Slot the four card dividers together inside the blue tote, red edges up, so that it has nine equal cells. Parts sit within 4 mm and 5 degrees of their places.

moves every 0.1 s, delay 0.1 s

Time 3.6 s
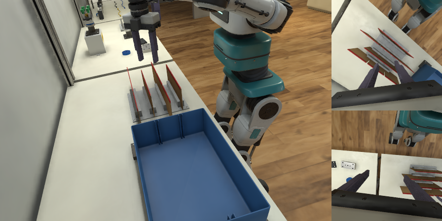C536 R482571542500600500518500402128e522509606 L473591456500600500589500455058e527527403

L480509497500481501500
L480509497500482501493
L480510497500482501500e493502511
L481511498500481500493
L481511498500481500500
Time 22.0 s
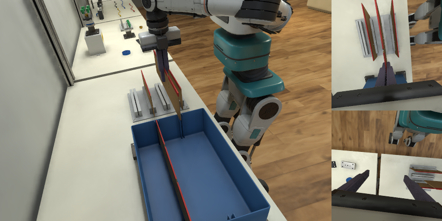C536 R482571542500600500518500402128e522509606 L490599427499600501597500524002e550533380

L513500446e532514482
L513500446e530515485
L513500446e529513488
L513501447
L513501447
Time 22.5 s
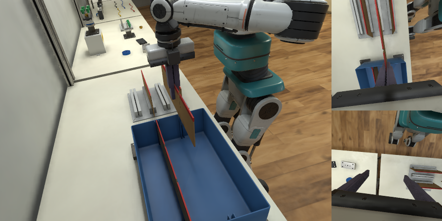C536 R482571542500600500518500402128e522509606 L498599397500600501597500524002e568541371

L513500446
L513500446
L512500447
L512500449
L511500453
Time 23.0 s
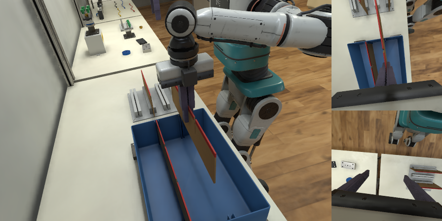C536 R482571542500600500518500402128e522509606 L506600368500600501597500524002e580548368

L508500466
L504500480
L501500490
L500500495
L500500498
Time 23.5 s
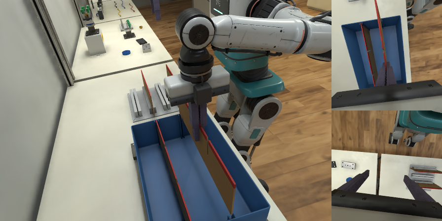C536 R482571542500600500518500402128e522509606 L511600352500600500597500524002e582550368

hold
hold
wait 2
L500504500
L500508499
L500512499
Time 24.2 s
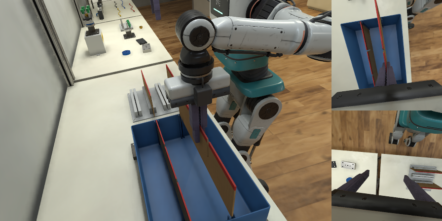C536 R482571542500600500518500402128e522509606 L511601352500600500597500524002e582550367

L500515500
L500521500
L500526500
L500531500
L500532500
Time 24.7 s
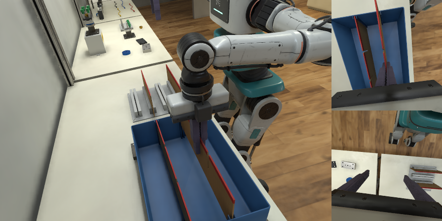C536 R482571542500600500518500402128e522509606 L511612352500600500597500524002e583553367

L500530500
L500526500
L500519500e500499501
L500512500
hold
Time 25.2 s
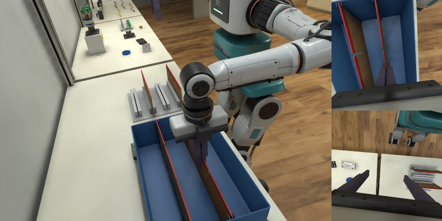C536 R482571542500600500518500402128e522509606 L511626352500600500597500524002e584555367

L500503500
hold
hold
L500500500
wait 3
L500501500500500500513
hold
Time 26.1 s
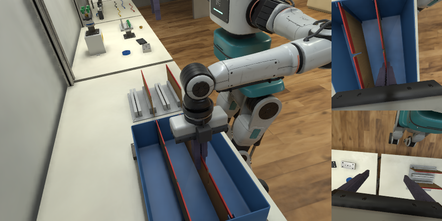C536 R482571542500600500518500402128e522509606 L510626352500600500597500524002e584554367

hold
hold
hold
hold
L500497500500500500517
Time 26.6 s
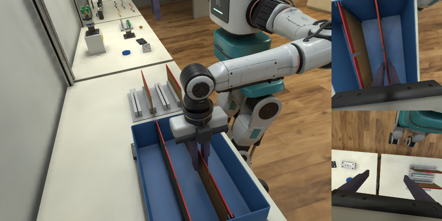C536 R482571542500600500518500402128e522509606 L510626352500600500597500524015e584554367

L500490500
L500480500
L500467500
L499460506
L497461521
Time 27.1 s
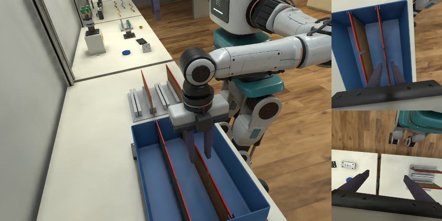C536 R482571542500600500518500402128e522509606 L510615352499600500597500524032e584554367

L496470535
L496483544
L495494549
L494501552e490490502
L494503552e489490502
